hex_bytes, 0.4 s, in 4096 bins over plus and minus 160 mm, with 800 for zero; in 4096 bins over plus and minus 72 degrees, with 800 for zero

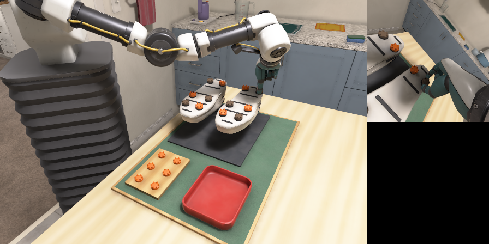R 250 430 832, 0 100 0, 23 0 97, 9, tips 15 30 124, 15 64 125, 7 45 62, -10 42 56, -22 41 51. Base. Camera 1445, -2 56 83, 100 4 0

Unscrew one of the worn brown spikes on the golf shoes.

8028007F9809802A0ADA680872E82D7E48D3831800800800800800800800800800800800800
